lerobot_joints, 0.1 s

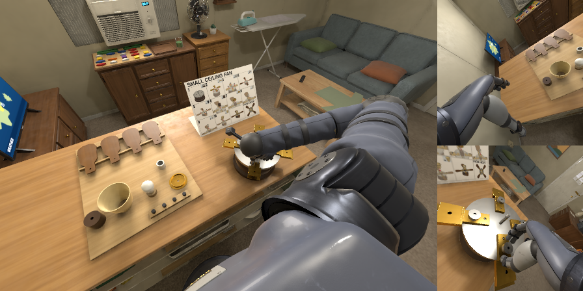R joints 18 81 -54 133 34 -99 140, 313 -427 141, 0 0 -100, 11 -99 0, 36, tips 15 21 124, 24 72 125, 7 72 125, -10 41 65, -21 39 59. L joints 65 94 -36 138 86 -82 46, 380 331 432, 0 0 -100, -100 0 0, 96, tips 15 12 123, 21 -106 124, 4 -106 125, -13 -107 122, -28 -104 102. Torso joints 866. Base. Head -40 50. Camera 109 -49 715, 49 -41 -77, -64 -77 0
{"right_j1.pos": 18.2, "right_j2.pos": 81.1, "right_j3.pos": -54.5, "right_j4.pos": 132.7, "right_j5.pos": 33.6, "right_j6.pos": -98.9, "right_j7.pos": 140.0, "right_grip.pos": 38, "right_thumb_x.pos": 15.3, "right_thumb_y.pos": 21.0, "right_thumb_z.pos": 124.2, "right_index_x.pos": 23.9, "right_index_y.pos": 72.4, "right_index_z.pos": 124.9, "right_middle_x.pos": 6.8, "right_middle_y.pos": 71.9, "right_middle_z.pos": 124.9, "right_ring_x.pos": -9.8, "right_ring_y.pos": 40.8, "right_ring_z.pos": 65.1, "right_little_x.pos": -21.3, "right_little_y.pos": 38.6, "right_little_z.pos": 59.1, "left_j1.pos": 64.6, "left_j2.pos": 93.8, "left_j3.pos": -36.1, "left_j4.pos": 138.2, "left_j5.pos": 85.9, "left_j6.pos": -81.8, "left_j7.pos": 46.5, "left_grip.pos": 100, "left_thumb_x.pos": 15.0, "left_thumb_y.pos": 12.0, "left_thumb_z.pos": 123.1, "left_index_x.pos": 21.1, "left_index_y.pos": -105.7, "left_index_z.pos": 124.2, "left_middle_x.pos": 4.0, "left_middle_y.pos": -106.2, "left_middle_z.pos": 125.3, "left_ring_x.pos": -12.5, "left_ring_y.pos": -106.9, "left_ring_z.pos": 121.5, "left_little_x.pos": -28.1, "left_little_y.pos": -104.4, "left_little_z.pos": 102.2, "t1.pos": 866.2, "forward.pos": 0.0, "left.pos": 0.0, "turn_left.pos": 0.0, "pan.pos": -39.8, "tilt.pos": 50.4}

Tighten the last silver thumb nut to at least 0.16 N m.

{"right_j1.pos": 13.9, "right_j2.pos": 90.4, "right_j3.pos": -58.2, "right_j4.pos": 136.5, "right_j5.pos": 21.3, "right_j6.pos": -80.3, "right_j7.pos": 126.2, "right_grip.pos": 38, "right_thumb_x.pos": 15.2, "right_thumb_y.pos": 20.9, "right_thumb_z.pos": 124.2, "right_index_x.pos": 23.9, "right_index_y.pos": 72.5, "right_index_z.pos": 124.8, "right_middle_x.pos": 6.8, "right_middle_y.pos": 72.0, "right_middle_z.pos": 124.9, "right_ring_x.pos": -9.8, "right_ring_y.pos": 39.8, "right_ring_z.pos": 65.8, "right_little_x.pos": -20.4, "right_little_y.pos": 38.8, "right_little_z.pos": 58.6, "left_j1.pos": 64.6, "left_j2.pos": 94.0, "left_j3.pos": -36.1, "left_j4.pos": 138.3, "left_j5.pos": 86.0, "left_j6.pos": -81.7, "left_j7.pos": 46.5, "left_grip.pos": 100, "left_thumb_x.pos": 15.0, "left_thumb_y.pos": 12.0, "left_thumb_z.pos": 123.1, "left_index_x.pos": 21.1, "left_index_y.pos": -105.6, "left_index_z.pos": 124.2, "left_middle_x.pos": 4.0, "left_middle_y.pos": -106.2, "left_middle_z.pos": 125.3, "left_ring_x.pos": -12.6, "left_ring_y.pos": -106.9, "left_ring_z.pos": 121.5, "left_little_x.pos": -28.2, "left_little_y.pos": -104.4, "left_little_z.pos": 102.2, "t1.pos": 866.3, "forward.pos": 0.0, "left.pos": 0.0, "turn_left.pos": 0.0, "pan.pos": -39.8, "tilt.pos": 50.4}
